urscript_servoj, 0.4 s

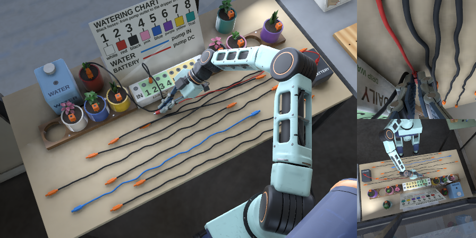R joints 38 77 39 82 5 44 -114, 575 73 32, 2 70 -71, -100 2 0, 6. Torso joints 436. Base. Camera 47 268 1200, 36 -18 -92, -45 -89 -1
servoj([0.6691, 1.3370, 0.6852, 1.4232, 0.0881, 0.7627, -1.9938])
rq_move(244)
set_torso([0.436])
set_base([0.000, 0.000, 0.0000])

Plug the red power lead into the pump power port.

servoj([0.7133, 1.3638, 0.6711, 1.3318, 0.0689, 0.8632, -2.0292])
rq_move(255)
set_base([0.000, 0.000, -0.0002])
